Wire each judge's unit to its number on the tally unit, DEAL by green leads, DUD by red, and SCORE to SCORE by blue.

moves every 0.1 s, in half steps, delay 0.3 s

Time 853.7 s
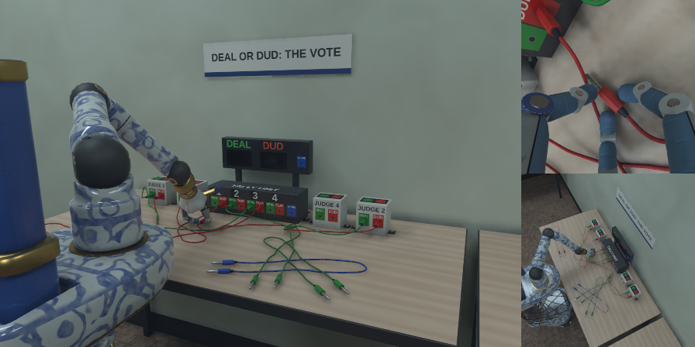C512 R447622608517578561479563425026t500479647i518510647m482510646e387517539

R499510503t500503500i498499500m502499500
R499510503t500503499i496499499m503499499
Rt500506497i492497497m508497497
Rt500509496i488496495m512496495
hold
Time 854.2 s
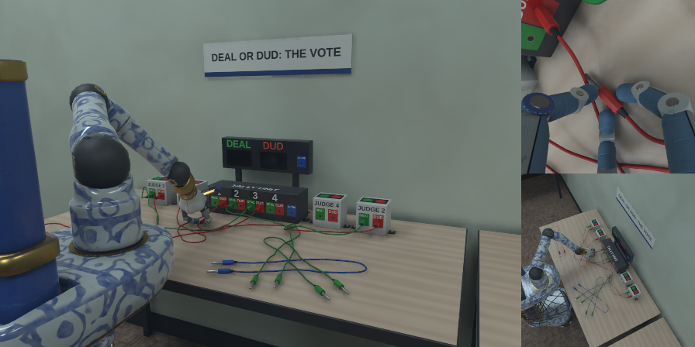C512 R447623608517578561479563425021t500481646i516507646m484507645e387517539

R500502500
Rt500504499
hold
R500504500i491497496
Rt500504498m509497496
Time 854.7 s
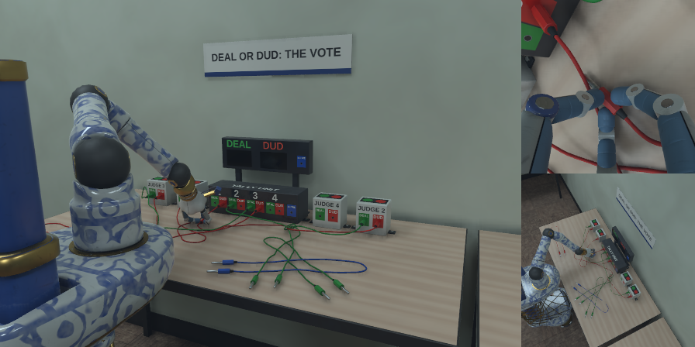C512 R447624608517578561479563425011t500487644i512505644m487505644e387518539

R500502500t500502499i494499498m506499498
R500494500t500500501i496500499m504500499
R503486498
R513482484t500502500i493499498m506499498
R523484470t500503499i492498497m508497497
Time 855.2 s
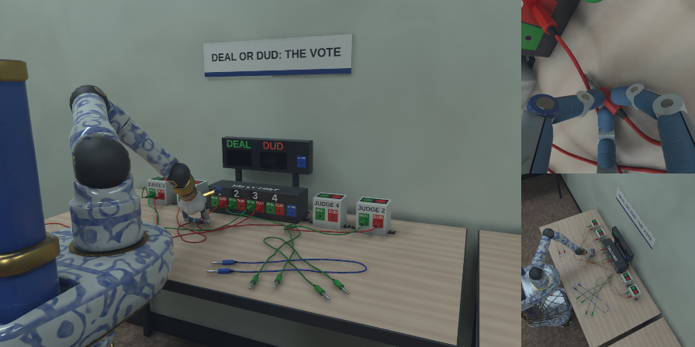C512 R447623608517578561479563425011t500487644i513505645m487505644e387518539

R531484467t500504498i490497496m509497496
R531482471t500505498i490496495m511496495
R521488481i490496495
hold
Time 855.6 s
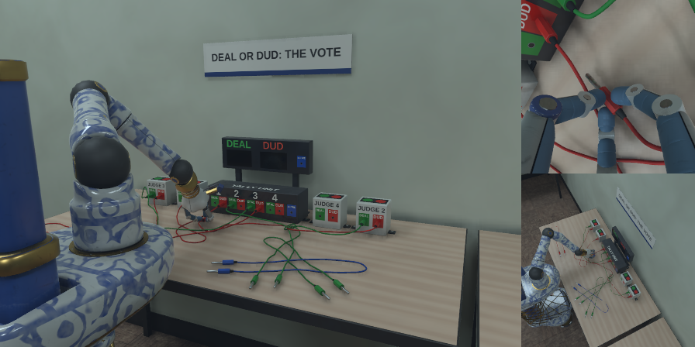C512 R451620603517578561479563425009t500489644i512505645m487505645e389514538

hold
hold
R500512500
R500524500
R500524500
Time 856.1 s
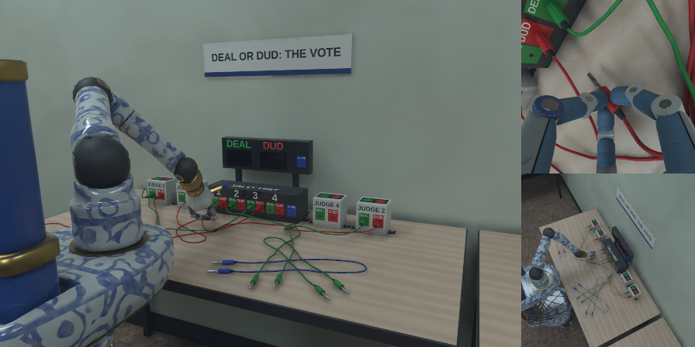C512 R454618600517578561479563425008t500491644i512504645m487504645e390513538

R500514500t500502499i492498497m508498497
R500506500t500501500i497499499m503499499
Rt500499500i501500500m499500500
Rt500498500i501501500m499501500
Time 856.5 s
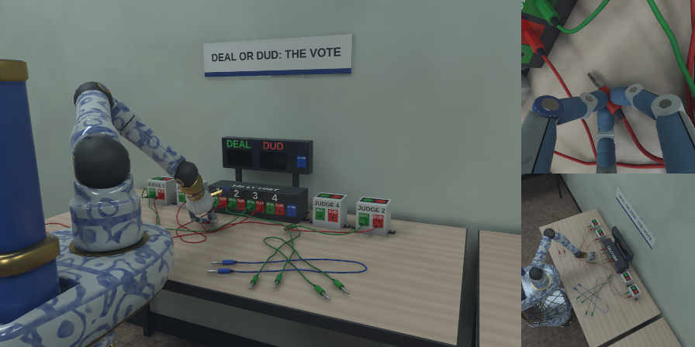C512 R454622600517578561479563425008t500491644i512504645m487504645e390517540

Rt500498500i502501500m499501500
Rt500497500m499502499
Rt500497500i503501499m498502499
Ri502501500
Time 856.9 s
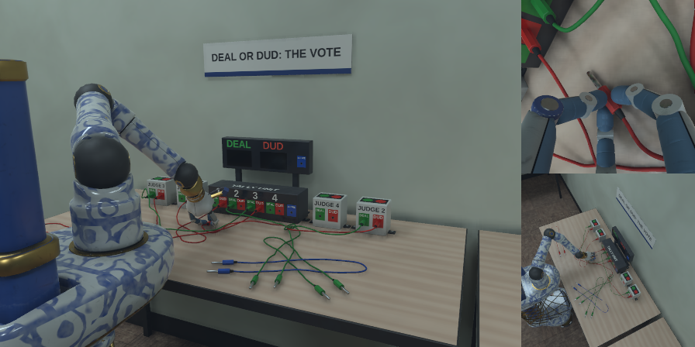C512 R454623600517578561479563425011t500489644i513505645m485505645e389517540

hold
Rt500497501i501502501m499501501
Rt500495502i502503501m499502502
R500502500t500494502i502503501m499503502
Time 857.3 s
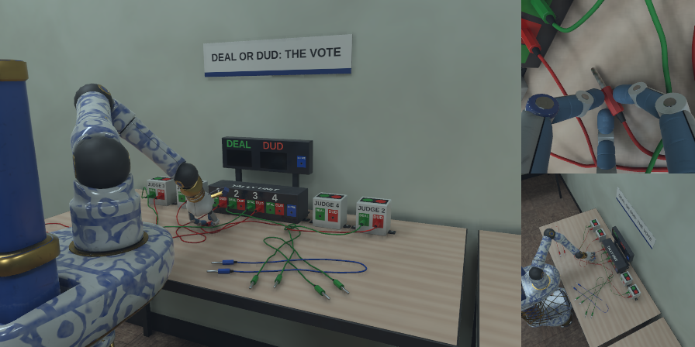C512 R454623600517578561479563425016t500486644i516506645m484506644e390517540

hold
R500506500i501502501m499503501
R500508500t500499501i502503501
Rm499504501
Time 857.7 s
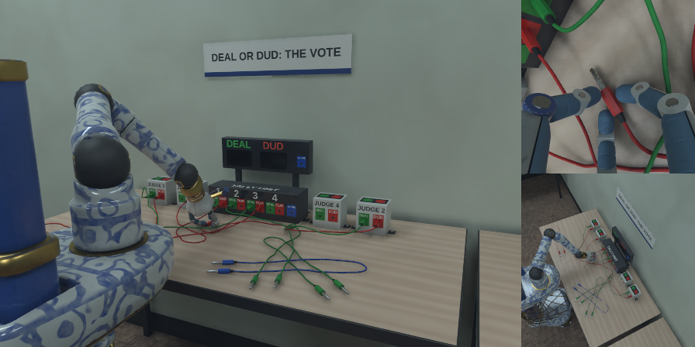C512 R454623600517578561479563425021t500482645i517508646m483508646e390517540

Ri502505502
Rm499506502
Ri502506502
R499506503500502500500m499507502
R497504502500516500500i503507503
R496500501500528500500i503507503m498508502
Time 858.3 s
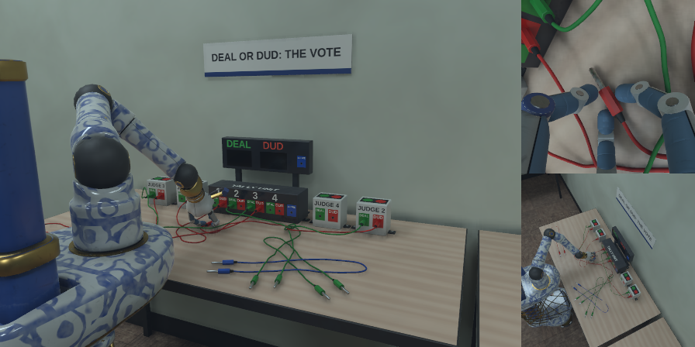C512 R454623600517577561479563425023t500480647i517507645m483507645e389518540

R496500501498536501500i503508503
R496502501498536501500
R497508502499522498500m496505503
R498512501499508498500t500502500i498503501m499501502
